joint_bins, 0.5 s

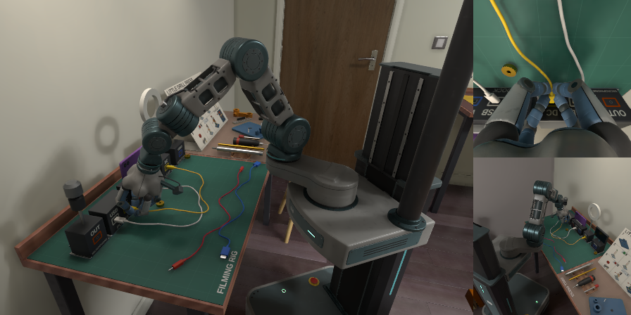R joints 57 -67 27 107 17 30 -13, 609 -148 843, 31 -21 -93, 94 23 26, 8, tips 0 -11 156, 9 0 156, 0 16 156, -17 0 156. Torso joints 522. Base. Camera 552 588 1361, -29 -84 -46, -95 32 0

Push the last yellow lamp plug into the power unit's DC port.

129 126 126 131 128 127 129 0 128 128 128 128 128 128 128 128 128 128 128 128 128 128 128 128
